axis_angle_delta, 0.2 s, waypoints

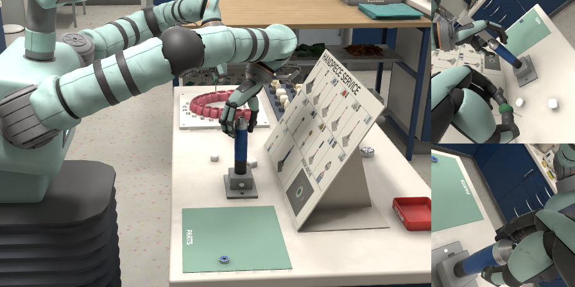R 496 -81 142, 0 0 -100, -90 -44 0, 35, tips 12 16 104, 20 63 105, 5 63 106. L 455 130 185, 0 0 -100, -34 94 0, 4, tips 14 -27 90, 15 -48 91, 5 -38 54. Base. Camera 367 -1280 642, 6 91 -40, 100 -6 0

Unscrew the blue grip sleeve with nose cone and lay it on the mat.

right position: 0.0 -0.1 0.0; rotation: 0.00 0.00 -1.00 28.0; thumb: 0.0 -0.1 0.0; index: 0.0 0.0 0.0; middle: 0.0 0.0 0.0
left position: 0.0 0.0 0.0; gripper: 0.0; thumb: 0.1 -0.4 -0.1; index: 0.1 0.4 -0.2; middle: 0.0 0.0 0.0
base: 0.0 0.0 0.0
